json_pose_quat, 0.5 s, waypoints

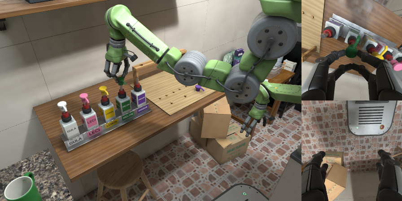R 251 -187 713, 0 0 -100, 0 100 0, 126, tips 18 -74 147, 18 74 147, -18 74 147, -18 -74 147. L 539 474 1129, 18 8 -98, -44 90 -1, 23, tips 18 18 146, 18 -21 146, -18 -4 141, -18 5 141. Base. Camera -244 773 1584, 70 -41 -58, -53 -85 -3
{"right": {"position": [0.251, -0.187, 0.713], "rotation": [0.001, 0.000, -1.000, 0.000], "gripper": 0.126, "thumb": [0.018, -0.074, 0.147], "index": [0.018, 0.074, 0.147], "middle": [-0.018, 0.074, 0.147], "ring": [-0.018, -0.074, 0.147]}, "left": {"position": [0.539, 0.474, 1.129], "rotation": [0.097, -0.228, 0.969, 0.016], "gripper": 0.023, "thumb": [0.018, 0.018, 0.146], "index": [0.018, -0.021, 0.146], "middle": [-0.018, -0.004, 0.141], "ring": [-0.018, 0.005, 0.141]}, "base": [0.000, 0.000, 0.000]}

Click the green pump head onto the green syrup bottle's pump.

{"right": {"position": [0.252, -0.187, 0.713], "rotation": [0.000, 0.000, -1.000, 0.000]}, "left": {"position": [0.538, 0.474, 1.112], "rotation": [0.096, -0.221, 0.970, 0.018], "gripper": 0.008, "thumb": [0.018, -0.020, 0.122], "index": [0.018, 0.032, 0.108], "middle": [-0.018, 0.031, 0.114], "ring": [-0.018, -0.028, 0.115]}}
